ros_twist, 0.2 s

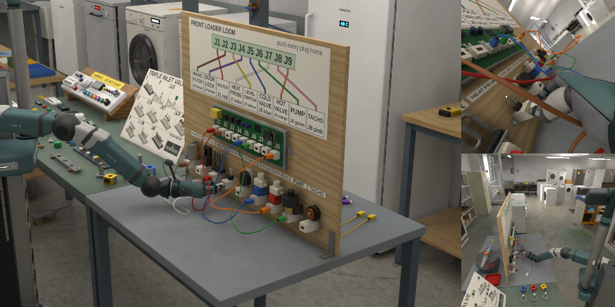R 275 834 78, -35 94 -5, 94 35 -3, 2, tips 13 37 123, 15 62 126, 7 45 62. Base. Camera 2529 464 995, -93 17 -33, 18 98 -1

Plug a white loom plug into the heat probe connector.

twist: {linear: {x: -0.002, y: -0.005, z: -0.001}, angular: {x: 0.00, y: 0.00, z: 0.00}}
gripper: {position: 0.000}
thumb: {thumb_x: 0.004, thumb_y: 0.017, thumb_z: -0.019}
index: {index_x: 0.006, index_y: -0.020, index_z: -0.027}
middle: {middle_x: 0.000, middle_y: 0.000, middle_z: 0.000}
cmd_vel: {linear: {x: 0.000, y: 0.000}, angular: {z: 0.00}}
